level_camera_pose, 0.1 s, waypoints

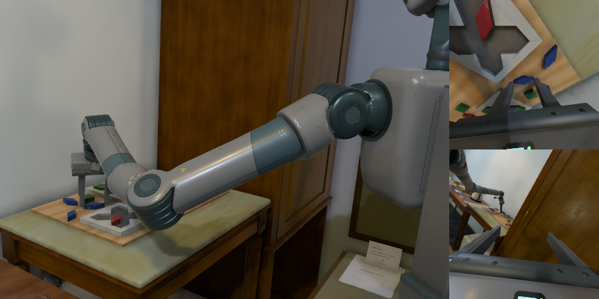R 615 205 1443, -100 7 4, 1 -37 93, 128. L -355 474 1193, -16 92 36, -92 0 -39, 58. Base. Camera 509, 2 24 97, 100 -6 0
R654551611400507504501463593128 L411619548484592536408500461058 B500500500

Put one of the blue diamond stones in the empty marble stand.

L411619548484591538408500461048
